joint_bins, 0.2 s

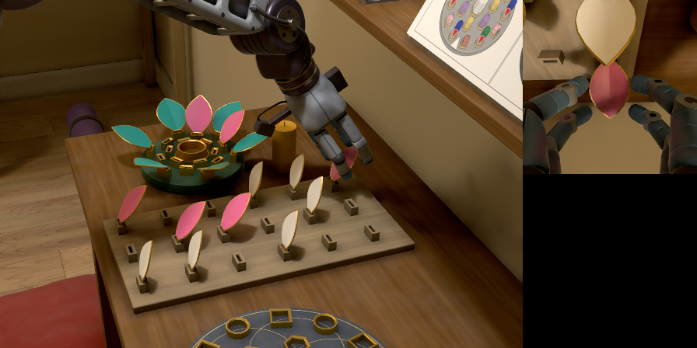R joints 71 38 85 -20 31 -56, 527 -720 67, -1 -50 -87, 100 0 -1, 42, tips 18 -29 146, 18 29 147, -18 29 147, -18 -29 146. Torso joints 198. Base. Camera -420 -248 678, 80 -29 -52, -34 -94 0

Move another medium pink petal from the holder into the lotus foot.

128 128 128 128 128 128 71 128 132 128 128 124 128 128 124 128 128 132 128 128 128 128 128
